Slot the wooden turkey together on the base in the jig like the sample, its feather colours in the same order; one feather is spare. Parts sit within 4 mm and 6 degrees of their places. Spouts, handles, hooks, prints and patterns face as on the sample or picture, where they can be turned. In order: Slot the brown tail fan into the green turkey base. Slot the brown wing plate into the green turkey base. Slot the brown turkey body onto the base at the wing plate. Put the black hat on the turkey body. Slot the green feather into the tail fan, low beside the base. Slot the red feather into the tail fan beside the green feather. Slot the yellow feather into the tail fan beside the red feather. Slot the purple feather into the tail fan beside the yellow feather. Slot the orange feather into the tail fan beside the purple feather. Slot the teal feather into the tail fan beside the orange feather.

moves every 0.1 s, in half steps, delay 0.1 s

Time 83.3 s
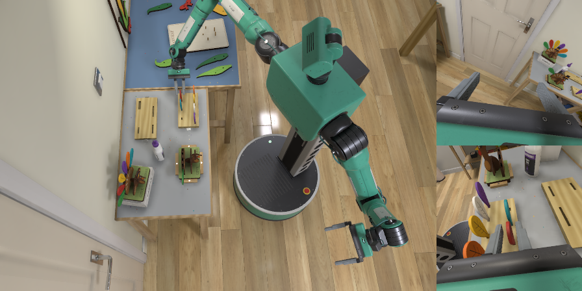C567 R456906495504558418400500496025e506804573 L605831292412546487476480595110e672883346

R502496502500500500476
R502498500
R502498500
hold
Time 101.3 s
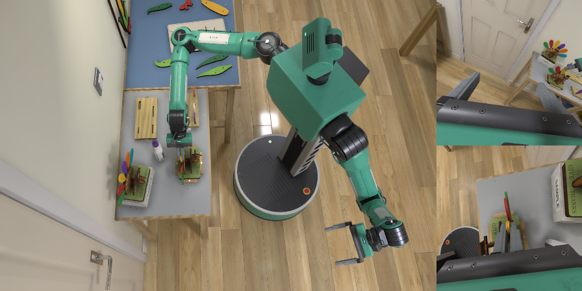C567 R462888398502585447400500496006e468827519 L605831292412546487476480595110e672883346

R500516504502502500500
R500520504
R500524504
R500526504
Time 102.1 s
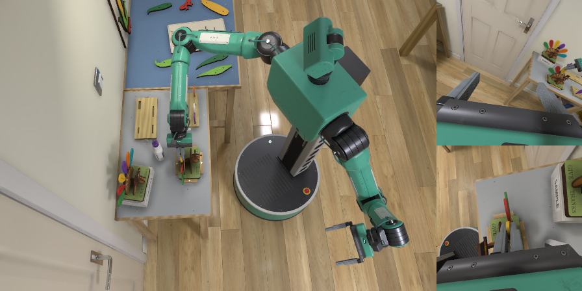C567 R462888398501585447400499497006e468828519 L605831292412546487476480595110e672883346

R502496502
hold
R504494502
R502492504
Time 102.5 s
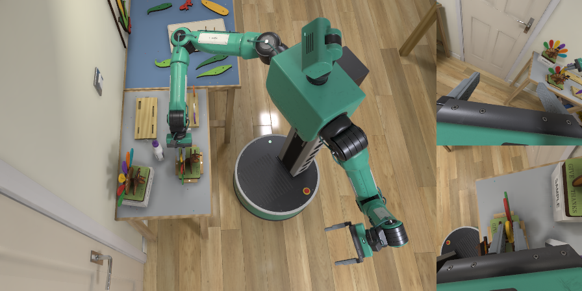C567 R462888398502585447400500497016e468828519 L605831292412546487476480595110e672883346

R501480514
R500464524
R500452538498500500500
R503448552
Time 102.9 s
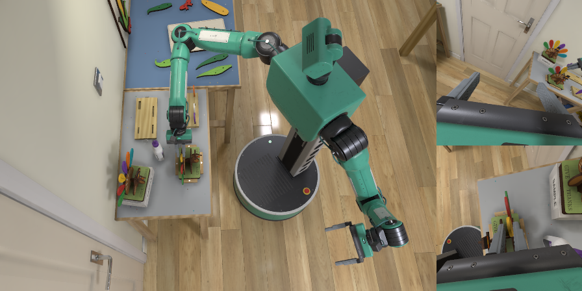C567 R462881402502585447400500497016e469824524 L605831292412546487476480595110e672883346

R507454570496500500500
R510462585496500500509e534462583
R511476595496498500500
R514488597494498499500
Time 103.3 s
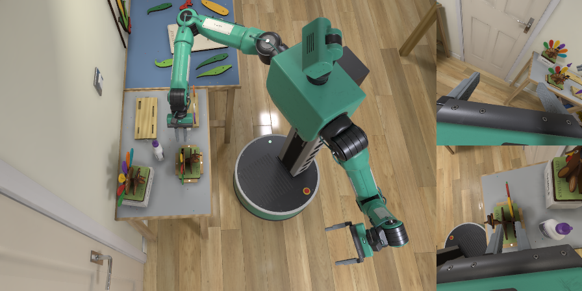C567 R464873420501583445400499497025e476816542 L605831292412546487476480595110e672883346

R518500597494500499500
R518508599494500499500
R519518597494500499500
R519524595494500499500
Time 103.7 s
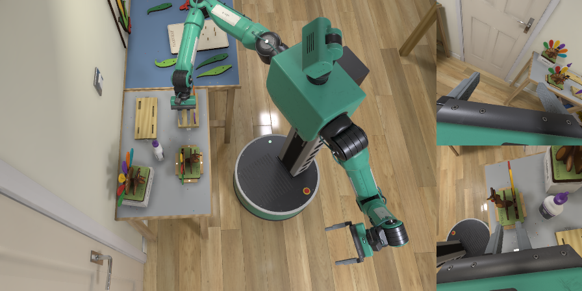C567 R467875442502580440400500497025e492810562 L605831292412546487476480595110e672883346

R521532590
R521542586496500500500
R522552576494500501500
R521562568494498499500
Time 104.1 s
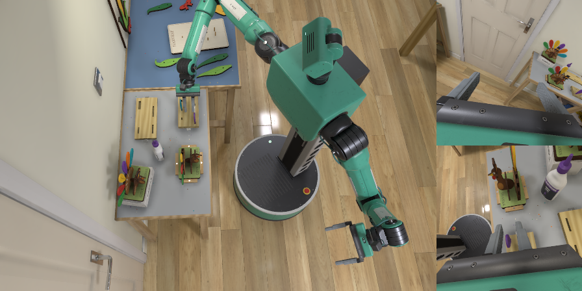C567 R471883459502578438400500497025e503804571 L605831292412546487476480595110e672883346

R519564548
R515558529498500500500
R511546507
R508536495
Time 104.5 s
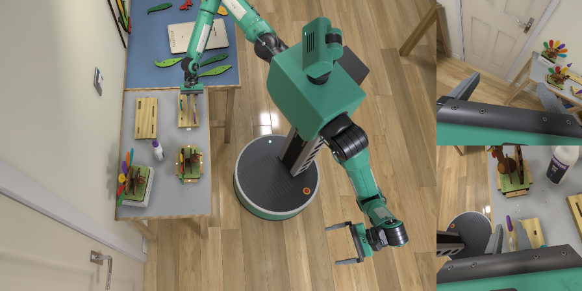C567 R474896468502576436400500496025e507802573 L605831292412546487476480595110e672883346

R506518495500500500500
R502504500
hold
hold
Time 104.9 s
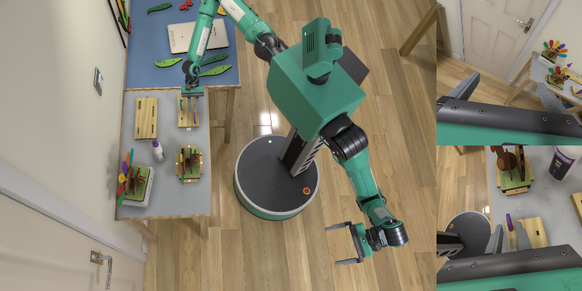C567 R475900467502576435400500496025e505804572 L605831292412546487476480595110e672883346

hold
R502498500
R502498498
hold
hold
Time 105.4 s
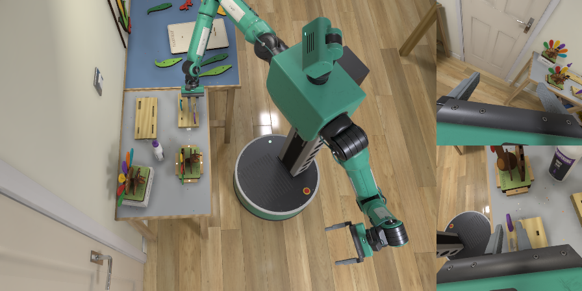C567 R475900467502576436400500496025e504805572 L605831292412546487476480595110e672883346

hold
R503512488
R504526476500498502500
R503530474
R504526478
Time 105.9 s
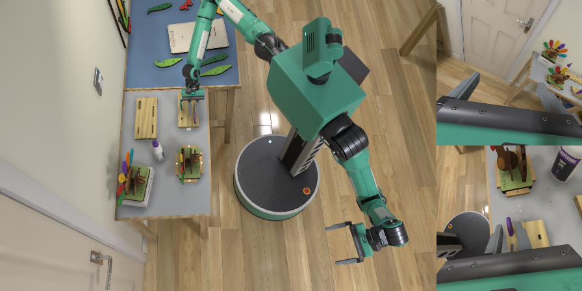C567 R475904463503576436400499495025e502807570 L605831292412546487476480595110e672883346

R503514488
hold
R502498502
R502498502500500500476
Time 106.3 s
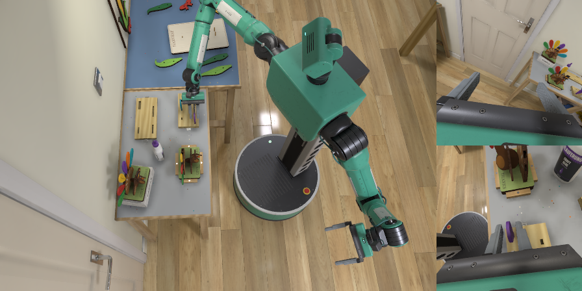C567 R475907461502576436400499495025e499810568 L605831292412546487476480595110e672883346

hold
hold
hold
hold
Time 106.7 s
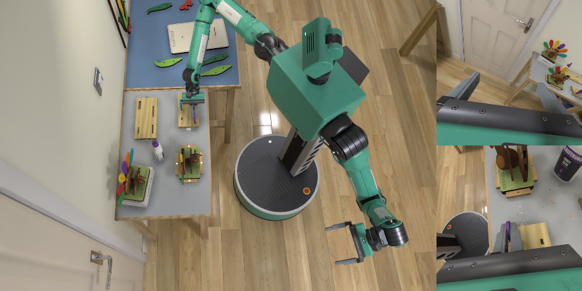C567 R475907461503576436400500495006e499810568 L605831292412546487476480595110e672883346

hold
R502476500
R502452500
R501434494496500500500
R498420482492500501500
